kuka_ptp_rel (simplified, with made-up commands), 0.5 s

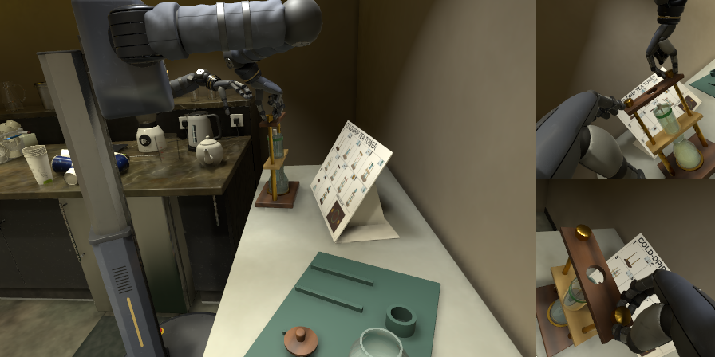R joints 91 24 -102 127 48 -87 104, 430 -18 1181, -1 1 -100, 100 5 -1, 18, tips 15 29 124, 23 63 125, 6 61 124, -10 43 56, -22 42 51. L joints -18 48 19 120 108 -59 -48, 404 255 1191, 20 -52 -83, -53 65 -54, 96, tips 15 12 123, 21 -106 124, 4 -106 125, -13 -107 122, -28 -104 102. Torso joints 928. Camera 27 -992 1383, 34 86 -37, 92 -39 -7

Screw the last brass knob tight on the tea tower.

R: PTP_REL {A1 8.36, A2 -17.81, A3 -5.99, A4 -19.19, A5 32.38, A6 -14.70, A7 50.65}
R: GRIP(3.1)
R: SET_thumb({thumb_x -0.3, thumb_y -1.8, thumb_z 0.3})
L: PTP_REL {A1 0.34, A2 0.24, A3 -0.01, A4 0.33, A5 -0.19, A6 0.03, A7 0.77}
SET_torso({t1 -3.1})
